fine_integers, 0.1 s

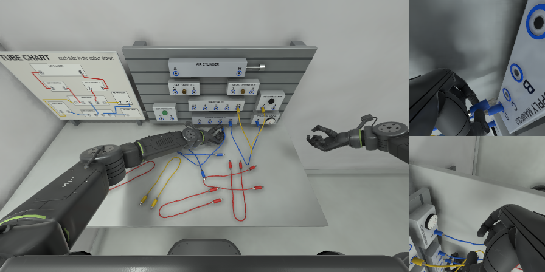R 508 -404 153, 53 85 -2, -5 0 -100, 14, tips 14 21 90, 14 59 92, 6 36 62, -9 34 56, -18 33 50. L 608 -95 65, 53 -82 22, 0 26 97, 2, tips 15 -28 90, 15 -48 91, 5 -38 52, -9 -36 47, -18 -35 43. Base. Head 0 52. Camera 129 -2 614, 62 0 -78, 0 -100 0
50768,-40354,15337,-15340,4753,-4011,1428,1392,2060,9035,1401,5870,9159,556,3627,6207,-884,3371,5555,-1826,3305,5015,60821,-9478,6454,12711,4782,3667,180,1471,-2849,8982,1539,-4765,9128,502,-3813,5230,-876,-3612,4698,-1839,-3496,4270,0,0,0,-10,8998

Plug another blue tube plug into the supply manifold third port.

50769,-40359,15336,-15352,4751,-4015,1479,1392,2043,9036,1418,5844,9107,556,3693,6190,-887,3375,5530,-1805,3304,5016,61027,-9473,6448,12712,4782,3669,0,1676,-4261,8260,1875,-3396,8298,503,-3817,5226,-905,-3550,4673,-1803,-3498,4262,0,-6,-1,-18,8973
